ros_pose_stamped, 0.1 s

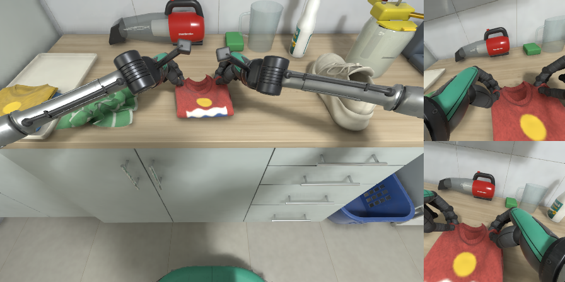R 631 -20 929, 29 49 -82, 95 -10 28, 0, tips 16 43 122, 23 55 125, 7 56 124, -10 43 56, -22 42 51. L 626 94 928, 34 -37 -87, -92 -33 -22, 0, tips 16 -41 122, 23 -55 124, 6 -54 124, -10 -43 56, -22 -41 51. Base. Head 0 46. Camera 131 0 1292, 60 0 -80, 0 -100 0
right_pose: {position: {x: 0.6307, y: -0.0203, z: 0.9285}, orientation: {x: -0.684, y: -0.665, z: -0.291, w: 0.079}}
right_gripper: {position: 0.0000}
right_thumb: {thumb_x: 0.0157, thumb_y: 0.0426, thumb_z: 0.1225}
right_index: {index_x: 0.0229, index_y: 0.0554, index_z: 0.1247}
right_middle: {middle_x: 0.0066, middle_y: 0.0563, middle_z: 0.1244}
right_ring: {ring_x: -0.0097, ring_y: 0.0425, ring_z: 0.0561}
right_little: {little_x: -0.0217, little_y: 0.0417, little_z: 0.0510}
left_pose: {position: {x: 0.6257, y: 0.0938, z: 0.9277}, orientation: {x: 0.775, y: -0.576, z: 0.253, w: 0.048}}
left_gripper: {position: 0.0000}
left_thumb: {thumb_x: 0.0161, thumb_y: -0.0415, thumb_z: 0.1223}
left_index: {index_x: 0.0229, index_y: -0.0550, index_z: 0.1242}
left_middle: {middle_x: 0.0061, middle_y: -0.0541, middle_z: 0.1236}
left_ring: {ring_x: -0.0100, ring_y: -0.0426, ring_z: 0.0558}
left_little: {little_x: -0.0218, little_y: -0.0414, little_z: 0.0510}
base: {forward: 0.0000, left: 0.0000, turn_left: 0.000}
head: {pan: 0.001, tilt: 0.801}

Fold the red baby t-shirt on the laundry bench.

right_pose: {position: {x: 0.6329, y: -0.0203, z: 0.9339}, orientation: {x: -0.684, y: -0.665, z: -0.290, w: 0.079}}
right_thumb: {thumb_x: 0.0169, thumb_y: 0.0567, thumb_z: 0.1164}
right_index: {index_x: 0.0219, index_y: 0.0477, index_z: 0.1216}
right_middle: {middle_x: 0.0059, middle_y: 0.0487, middle_z: 0.1210}
right_ring: {ring_x: -0.0098, ring_y: 0.0427, ring_z: 0.0558}
right_little: {little_x: -0.0214, little_y: 0.0417, little_z: 0.0510}
left_pose: {position: {x: 0.6278, y: 0.0937, z: 0.9325}, orientation: {x: 0.776, y: -0.576, z: 0.253, w: 0.048}}
left_thumb: {thumb_x: 0.0170, thumb_y: -0.0544, thumb_z: 0.1172}
left_index: {index_x: 0.0216, index_y: -0.0478, index_z: 0.1215}
left_middle: {middle_x: 0.0061, middle_y: -0.0483, middle_z: 0.1206}
left_ring: {ring_x: -0.0102, ring_y: -0.0429, ring_z: 0.0556}
left_little: {little_x: -0.0214, little_y: -0.0414, little_z: 0.0509}
